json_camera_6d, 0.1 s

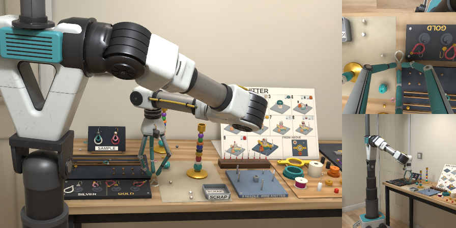R -61 204 1478, 0 96 29, -94 -10 33, 15, tips 0 -14 199, 12 7 199, -12 7 199. Base. Camera 720, 7 -94 -33
{"arm": {"position": [-0.061, 0.204, 1.478], "rotation": [-0.350, 0.271, -0.897, -0.937, -0.101, 0.335], "gripper": 0.015, "thumb": [0.000, -0.014, 0.199], "index": [0.012, 0.007, 0.199], "middle": [-0.012, 0.007, 0.199]}, "base": [0.000, 0.000, 0.000]}

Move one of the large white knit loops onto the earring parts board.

{"arm": {"position": [-0.061, 0.206, 1.479], "rotation": [-0.350, 0.280, -0.894, -0.937, -0.100, 0.336], "gripper": 0.015, "thumb": [0.000, -0.014, 0.199], "index": [0.012, 0.007, 0.199], "middle": [-0.012, 0.007, 0.199]}, "base": [0.000, 0.000, 0.000]}
